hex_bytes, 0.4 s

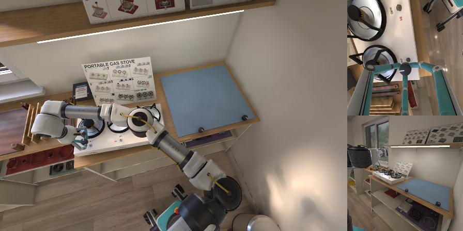R -491 841 312, -3 99 16, -50 12 -86, 29, tips 0 -20 198, 18 10 199, -19 11 199. Base. Head -39 60. Camera 1766, 0 87 49, 100 0 0

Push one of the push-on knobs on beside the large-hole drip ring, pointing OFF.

88980495A7EE867824EBB800800800800800800800800800800800800800800
